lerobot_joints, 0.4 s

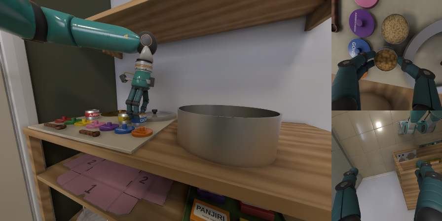R joints 128 128 -57 135 133 -111 -44, 247 -363 221, 0 1 -100, 0 100 1, 126, tips 0 -75 146, 12 74 147, -12 74 147. L joints 107 95 -74 116 -82 93 68, 442 359 50, -6 14 -99, 93 38 0, 46, tips 0 31 145, 12 -31 146, -12 -33 146. Torso joints 361. Base. Head 34 9. Camera 169 52 121, 82 56 -15, 57 -83 0
{"right_j1.pos": 128.0, "right_j2.pos": 128.3, "right_j3.pos": -56.9, "right_j4.pos": 135.1, "right_j5.pos": 133.4, "right_j6.pos": -111.1, "right_j7.pos": -44.3, "right_grip.pos": 100, "right_thumb_x.pos": 0.0, "right_thumb_y.pos": -74.9, "right_thumb_z.pos": 145.6, "right_index_x.pos": 11.5, "right_index_y.pos": 73.6, "right_index_z.pos": 146.7, "right_middle_x.pos": -11.5, "right_middle_y.pos": 73.6, "right_middle_z.pos": 146.7, "left_j1.pos": 106.7, "left_j2.pos": 95.2, "left_j3.pos": -74.4, "left_j4.pos": 116.3, "left_j5.pos": -82.3, "left_j6.pos": 92.6, "left_j7.pos": 68.4, "left_grip.pos": 36, "left_thumb_x.pos": 0.0, "left_thumb_y.pos": 31.0, "left_thumb_z.pos": 144.8, "left_index_x.pos": 11.5, "left_index_y.pos": -31.3, "left_index_z.pos": 146.2, "left_middle_x.pos": -11.5, "left_middle_y.pos": -32.6, "left_middle_z.pos": 146.5, "t1.pos": 360.6, "forward.pos": 0.0, "left.pos": 0.0, "turn_left.pos": 0.0, "pan.pos": 34.4, "tilt.pos": 8.6}

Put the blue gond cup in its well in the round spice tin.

{"right_j1.pos": 128.1, "right_j2.pos": 128.4, "right_j3.pos": -56.9, "right_j4.pos": 135.1, "right_j5.pos": 133.4, "right_j6.pos": -111.1, "right_j7.pos": -44.4, "right_grip.pos": 100, "right_thumb_x.pos": 0.0, "right_thumb_y.pos": -74.9, "right_thumb_z.pos": 145.6, "right_index_x.pos": 11.5, "right_index_y.pos": 73.6, "right_index_z.pos": 146.8, "right_middle_x.pos": -11.5, "right_middle_y.pos": 73.6, "right_middle_z.pos": 146.8, "left_j1.pos": 108.2, "left_j2.pos": 95.5, "left_j3.pos": -73.1, "left_j4.pos": 115.8, "left_j5.pos": -80.7, "left_j6.pos": 95.1, "left_j7.pos": 68.1, "left_grip.pos": 25, "left_thumb_x.pos": 0.0, "left_thumb_y.pos": 16.8, "left_thumb_z.pos": 141.4, "left_index_x.pos": 11.5, "left_index_y.pos": -19.4, "left_index_z.pos": 144.1, "left_middle_x.pos": -11.5, "left_middle_y.pos": -19.6, "left_middle_z.pos": 144.4, "t1.pos": 360.6, "forward.pos": -0.3, "left.pos": 0.1, "turn_left.pos": 0.0, "pan.pos": 34.4, "tilt.pos": 8.6}
